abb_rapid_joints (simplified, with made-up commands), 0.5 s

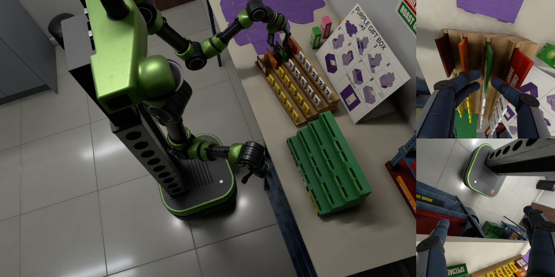R joints 42 -12 135 4 -110 -162, 279 -346 925, -17 46 -87, -52 71 48, 126, tips 0 -75 146, 12 74 147, -12 74 147. L joints -4 17 108 6 -79 -164, 622 136 985, 10 -27 -96, 99 9 8, 17, tips 0 18 146, 12 -16 147, -12 -16 147. Torso joints 634. Base. Camera 150 -831 2210, 1 46 -89, 94 -30 -15
T_ROB_R: MoveAbsJ [41.8,-12.2,134.7,3.7,-109.8,-161.8], v10, fine, tool0;
T_ROB_R: g_MoveTo 126.1;
T_ROB_R: Set_thumb [0.0,-74.9,145.6];
T_ROB_R: Set_index [11.5,73.7,146.7];
T_ROB_R: Set_middle [-11.5,73.7,146.7];
T_ROB_L: MoveAbsJ [-3.9,17.1,108.0,5.7,-78.5,-164.4], v10, fine, tool0;
T_ROB_L: g_MoveTo 17.4;
T_ROB_L: Set_thumb [0.0,18.1,145.7];
T_ROB_L: Set_index [11.5,-16.3,146.7];
T_ROB_L: Set_middle [-11.5,-16.4,146.7];
Set_torso [633.7];
Set_base [0.0,0.0,0.0];

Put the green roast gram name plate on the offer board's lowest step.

T_ROB_R: MoveAbsJ [41.8,-12.2,134.7,3.6,-109.8,-161.8], v10, fine, tool0;
T_ROB_R: Set_middle [-11.5,73.6,146.7];
T_ROB_L: MoveAbsJ [-3.9,16.0,106.4,5.8,-75.6,-164.7], v40, fine, tool0;
T_ROB_L: g_MoveTo 16.0;
T_ROB_L: Set_thumb [0.0,15.8,145.7];
T_ROB_L: Set_index [11.5,-14.5,146.8];
T_ROB_L: Set_middle [-11.5,-14.5,146.8];
